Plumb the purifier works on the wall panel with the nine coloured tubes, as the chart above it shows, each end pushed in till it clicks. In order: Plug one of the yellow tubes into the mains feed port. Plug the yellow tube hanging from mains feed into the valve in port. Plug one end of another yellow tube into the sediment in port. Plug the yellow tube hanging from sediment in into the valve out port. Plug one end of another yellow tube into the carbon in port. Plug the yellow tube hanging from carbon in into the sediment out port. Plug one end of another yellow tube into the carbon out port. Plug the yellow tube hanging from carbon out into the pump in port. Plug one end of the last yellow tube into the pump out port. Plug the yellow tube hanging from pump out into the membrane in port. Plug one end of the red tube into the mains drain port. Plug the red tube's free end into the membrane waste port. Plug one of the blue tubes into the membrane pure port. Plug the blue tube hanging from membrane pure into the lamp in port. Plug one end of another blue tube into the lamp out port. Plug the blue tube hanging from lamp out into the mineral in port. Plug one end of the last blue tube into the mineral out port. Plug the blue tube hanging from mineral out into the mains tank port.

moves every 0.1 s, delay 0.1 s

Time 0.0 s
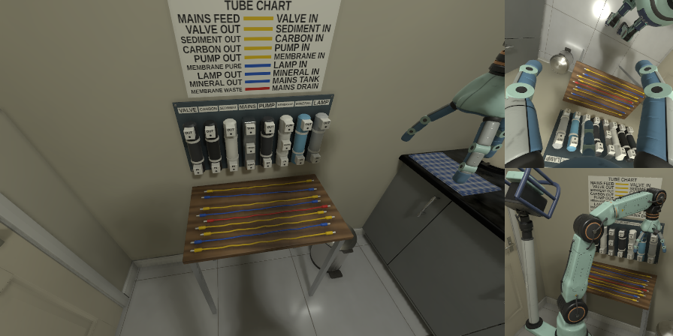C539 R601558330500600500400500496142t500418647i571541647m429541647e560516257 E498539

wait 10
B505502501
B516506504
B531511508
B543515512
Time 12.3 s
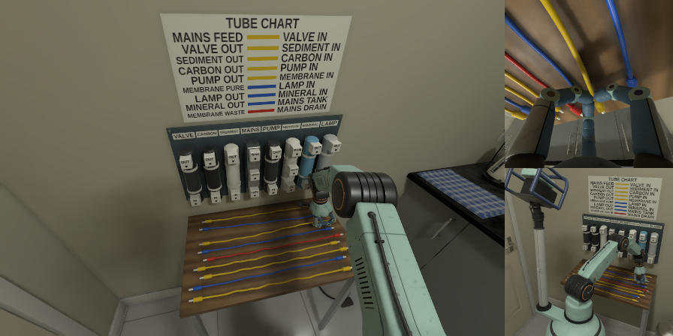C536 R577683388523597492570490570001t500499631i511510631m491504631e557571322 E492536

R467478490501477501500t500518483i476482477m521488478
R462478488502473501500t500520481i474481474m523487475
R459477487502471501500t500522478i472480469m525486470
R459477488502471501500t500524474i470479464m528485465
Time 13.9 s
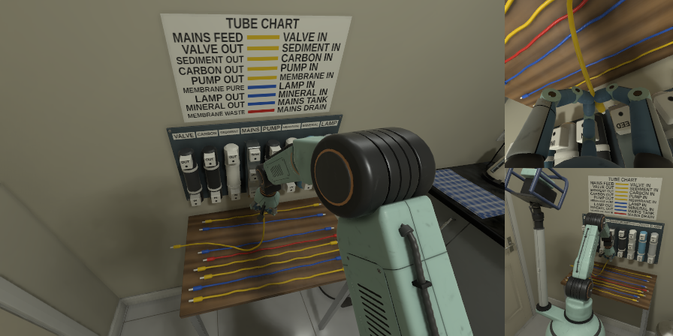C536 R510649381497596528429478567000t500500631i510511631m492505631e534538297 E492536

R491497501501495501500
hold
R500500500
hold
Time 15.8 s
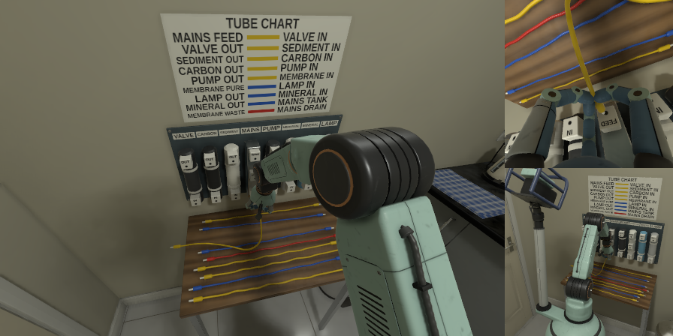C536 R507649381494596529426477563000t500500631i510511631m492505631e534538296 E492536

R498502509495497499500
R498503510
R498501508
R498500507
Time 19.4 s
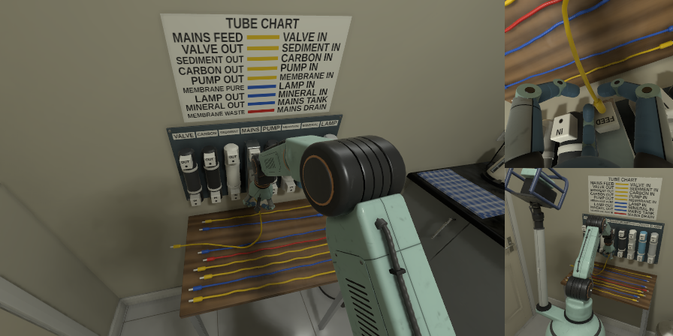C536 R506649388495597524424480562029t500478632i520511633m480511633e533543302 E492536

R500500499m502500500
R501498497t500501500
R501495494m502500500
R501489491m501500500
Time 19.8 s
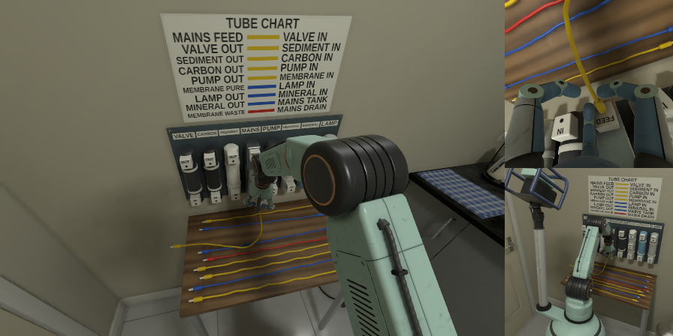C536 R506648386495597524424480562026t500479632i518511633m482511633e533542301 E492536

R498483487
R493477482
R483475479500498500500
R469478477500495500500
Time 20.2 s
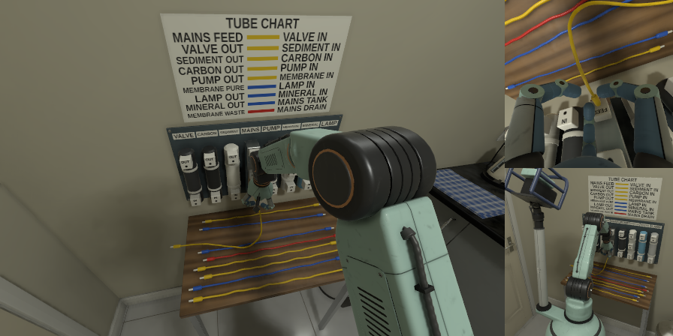C536 R502639379494597525423480560026t500479632i518511633m482511633e533535293 E492536

R457486476500492499500
R447497477500486498500
R441507481500481498500
R439515485501476498500
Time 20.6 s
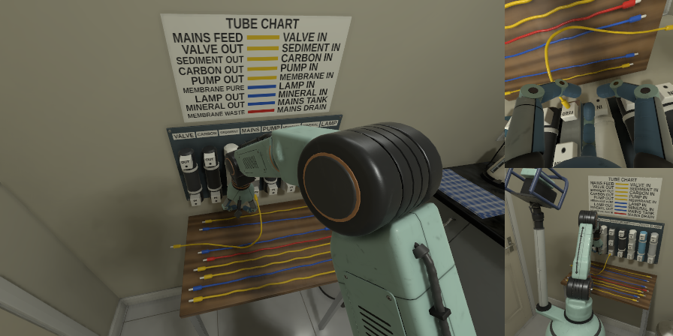C536 R481637370492597524412482544026t500479632i518511633m482511633e526535289 E492536

R440522489501474498500
R442527493501473498500
R442531496501473498500
R444534498502473498500
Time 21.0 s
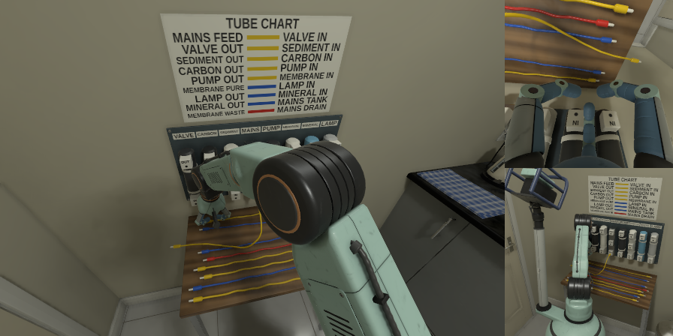C536 R455648366487597521401485506026t500479632i518511633m482511633e512545294 E492536

R445537500502473499500
R446538501502473499500
R450537501501474499500
R456534501501477499500
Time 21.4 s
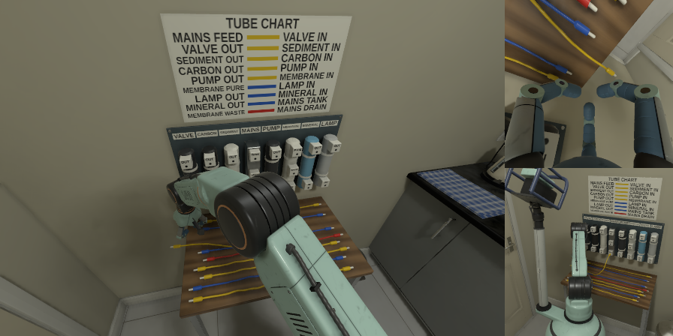C536 R432664365482597517406489467026t500479632i518511633m482511633e498564300 E492536

R465528501502482499500
R477518501502488500500
R486510501501493500500
R495504501500497500500
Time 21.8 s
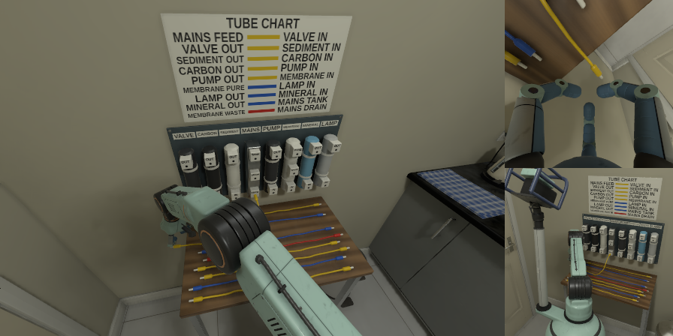C536 R420673365481597514415491448026t500479632i518511633m482511633e491578301 E492536

hold
R501500500
hold
hold
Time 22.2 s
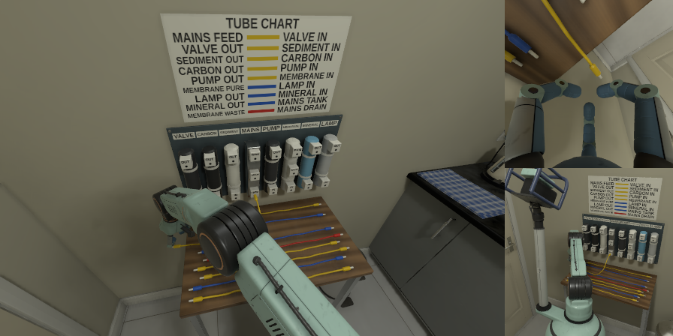C536 R420673365481597514415491448026t500479632i518511633m482511633e491578302 E492536

hold
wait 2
R502507500
R504515499500501500500
R506524498500502500500
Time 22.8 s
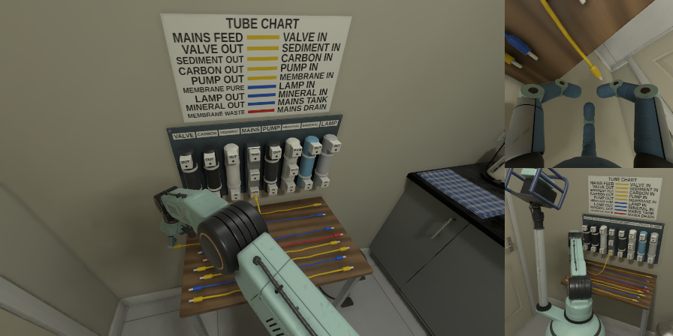C536 R421676365481597514415491448026t500479632i518511633m482511633e491579302 E492536

R507528498500503501500
R506526498
R503520499
R501515500
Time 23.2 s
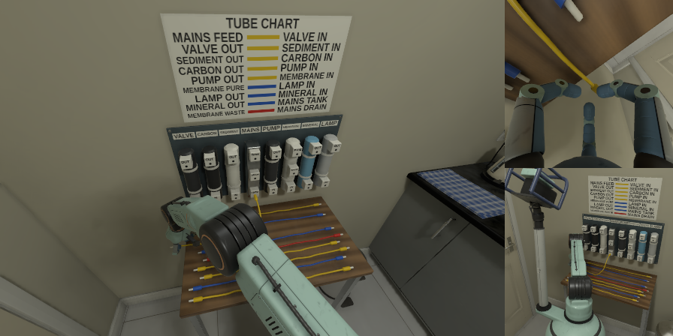C536 R423687364480597515414490451026t500479632i518511633m482511633e491583303 E492536

R500509500
R500504500
hold
hold
hold
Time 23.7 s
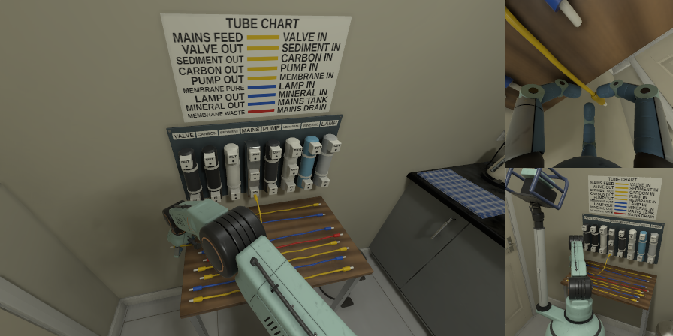C536 R423689364480597515414490451026t500479632i518511633m482511633e490585304 E492536

Rt500499501
R500501500
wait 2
Rt500504501i496497500m504497500
R499500500
Rt500504500i496497500m504497500
Rt500504500i496497500m505497500
Rt500504500i496498500
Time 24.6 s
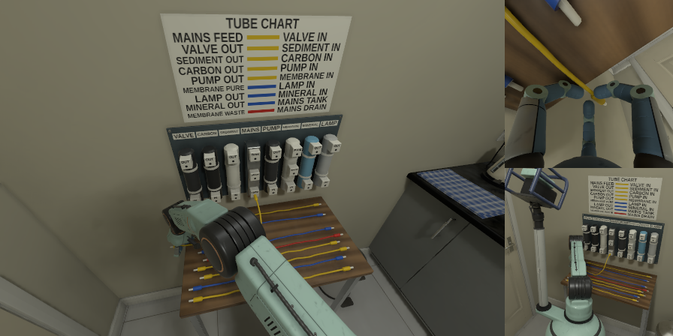C536 R423689364480597515414490451015t500484632i514508633m487508633e490585303 E492536

Rt500504500i495498500m505497500
Rt500504500i495498500m505497500
Rt500504500i495497500m505497500
Rt500504500i495497500m505497500
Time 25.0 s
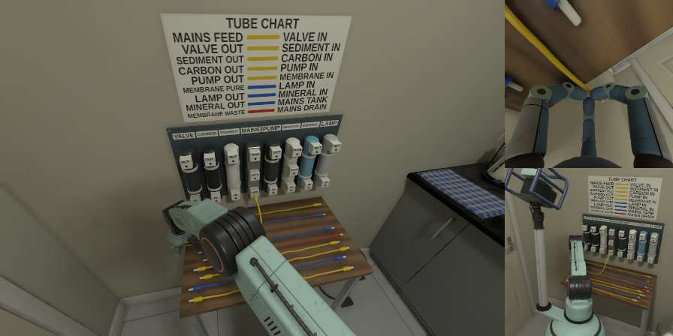C536 R423689364480597515414490451003t500489633i509505633m493504633e490585304 E492536

Rt500505500i495497499m505497499
R500501500t500505500i495496499m505497499
Rt500506499i494496498m506497499
Rt500502498
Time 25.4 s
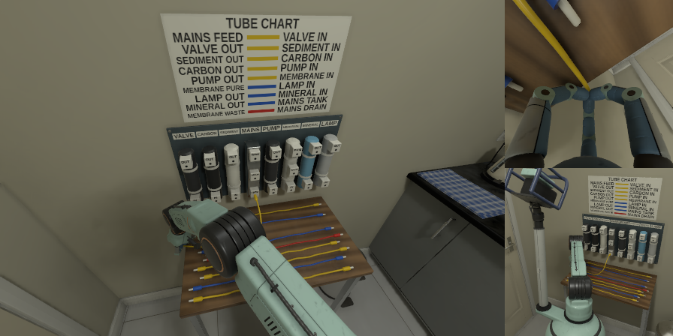C536 R423689364480597515414490451000t500492635i507505636m494503635e490585304 E492536

Rt500507495i490493492m510495492
Rt500516488i480487480m520489480
Rt500518486i478486477m522488477
Ri478486477
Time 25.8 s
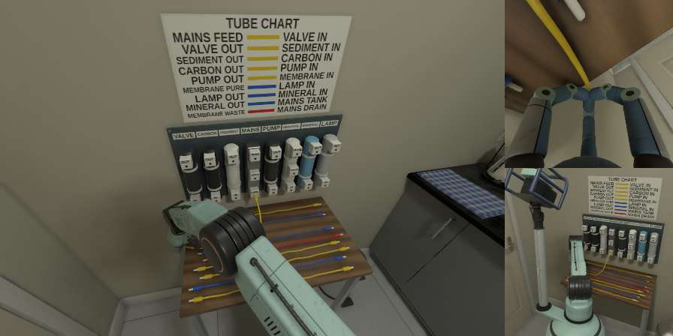C536 R423690364480597515414490451000t500492634i506505635m496503635e490585304 E492536

Rt500518486i477485476m521488477
Rt500518485i477485475m522487476
Rt500519484i476484474m523487475
Ri476484473
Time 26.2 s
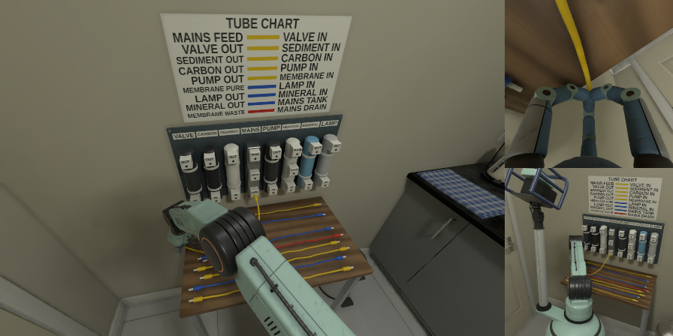C536 R423690364480597515414490451000t500493634i506505635m496502635e490585304 E492536

Rt500519483i475484472m523486473
Rt500520483i474484471m524486472
hold
Rt500514487i481487478m517490479
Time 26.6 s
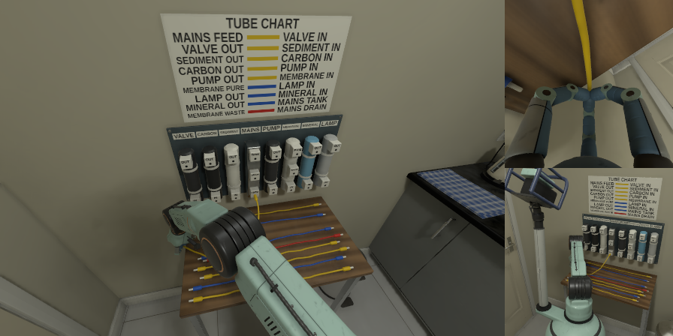C536 R423690364480597515414490451000t500493634i506506635m496502635e490585304 E492536

Rt500499495i496496491m501499492
Rt500488500i510504497m488507498
Rt500486501i512505499m486508500
Rt500488502i512506501
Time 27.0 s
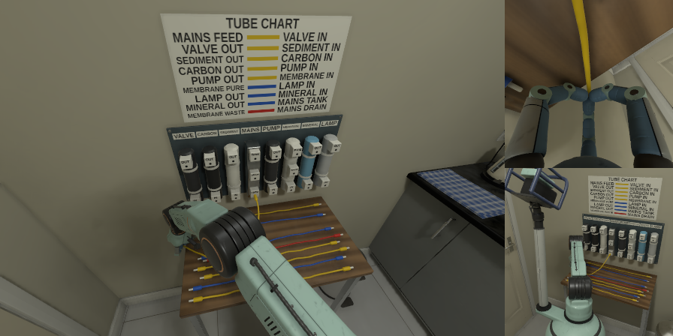C536 R423689364480597515414490451013t500484632i512507632m488507632e490585304 E492536

Rt500493500i506503501m494504501
Rt500495500
hold
hold
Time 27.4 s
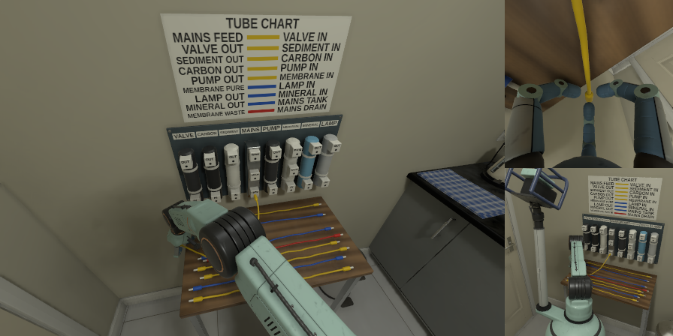C536 R423689364480597515414490451027t500477631i518510632m482511633e490585304 E492536

Rt500498502
Rt500499502
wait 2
R499501500500495498500t500500502
R498500500501489495500
R496500500501482492500
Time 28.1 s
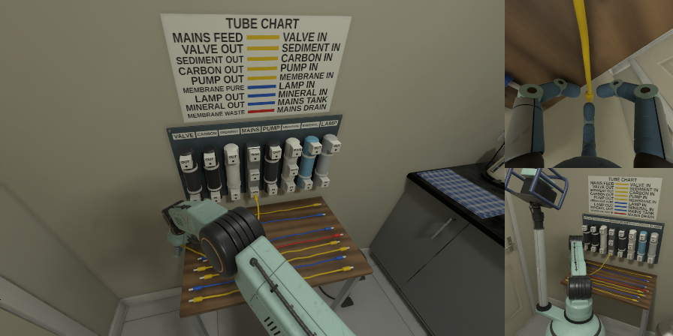C536 R423689364482597514416492446026t500478633i518510632m482511633e489586303 E492536

R495500500502476489500t500500501
R496500500502474488500t500501499
R496499500502474489500
R497502499501480492500
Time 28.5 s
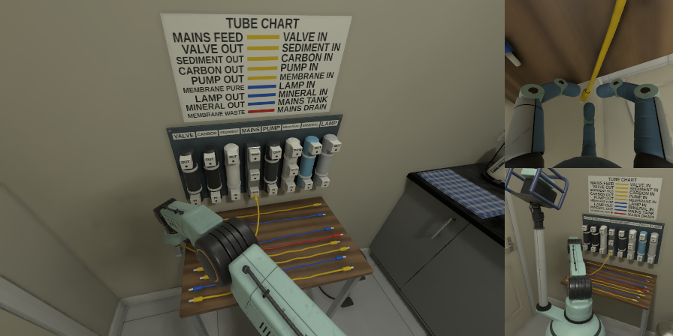C536 R422689364493599512440505420026t500478633i518510632m482511633e486596302 E492536

R498505499501487494500
R499506500501493497500
R499505501
R500503501500500500500
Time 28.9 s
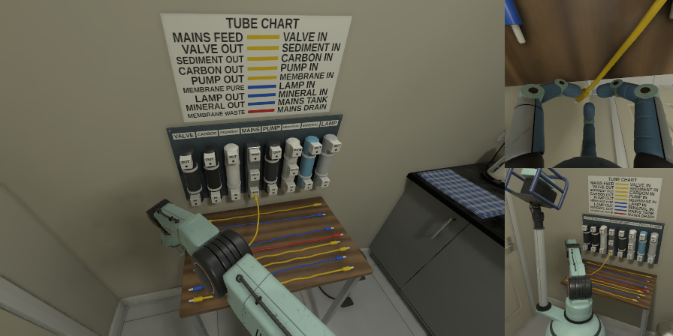C536 R421691364498599513455510411026t500479633i518510632m482511633e484602301 E492536

R500502500
hold
hold
hold
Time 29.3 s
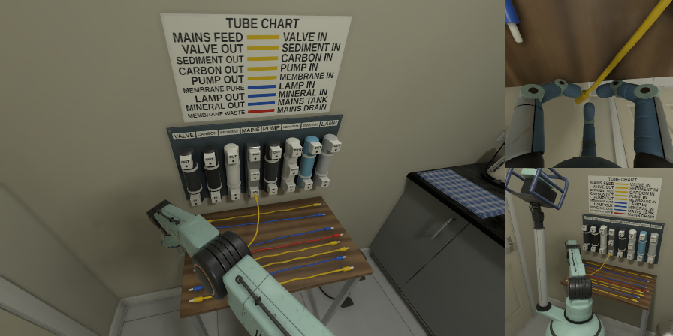C536 R421692364498599513455510411026t500479633i518510632m482511633e484603301 E492536

R501501500t500505500i496498500m504497500
R501502499
R501502499t500505500i496498500m504497500
R501502499t500504500i496498500m505497500
Rt500504500i496498500
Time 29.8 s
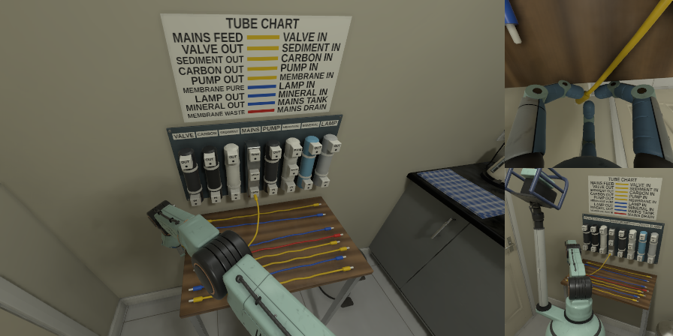C536 R421692364498599513455511411017t500484633i514508633m486508633e484602301 E492536

Rt500499500i496497500m500500499
Ri495497500
Ri495497500m498501500
R501502500i495497499
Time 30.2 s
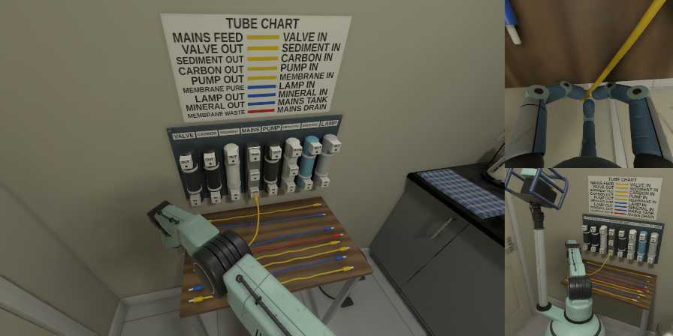C536 R421692364498599513455511411012t500484632i510506633m487507632e484601301 E492536

Ri495497499
Ri495497499
hold
Ri495497499
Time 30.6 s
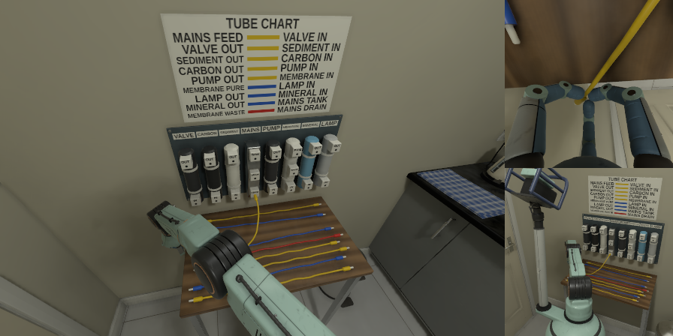C536 R421692364498599513455511411009t500484632i505503633m487508633e484601301 E492536

Ri495497499
Rt500506497i492495493m508496495
Rt500518488i480488477m522487481
Rt500527478i472483458m530483465
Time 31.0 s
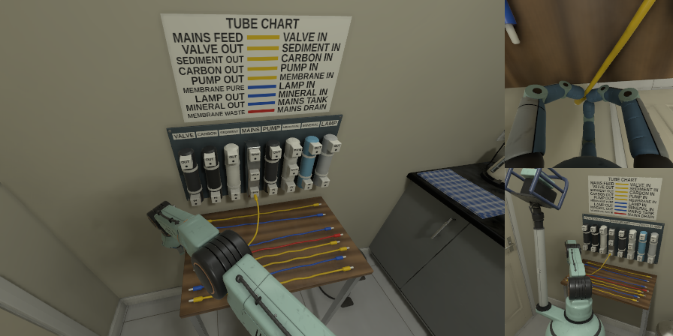C536 R421692364498599513455511411004t500485632i503503633m490506630e484601301 E492536

R500501500t500528475i470482453m529483463
Ri469481454m529484462
Rt500526476i469481455
R500501500t500524479i470482460m527485466
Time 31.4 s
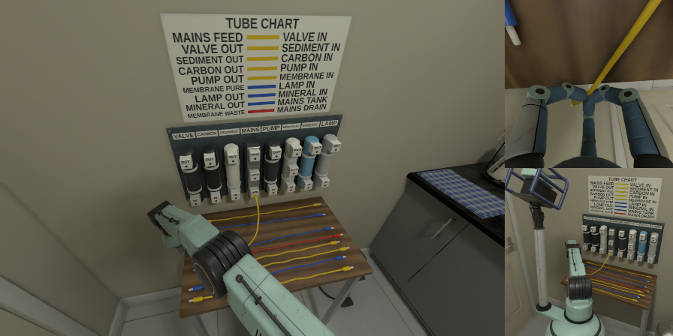C536 R421692364498599513455511411000t500488631i503503631m493504631e484602301 E492536

Rt500522483i472483467m524486472
Rt500519486i475484473m522487477
Rt500516489i478485478m518489482
Ri478486478
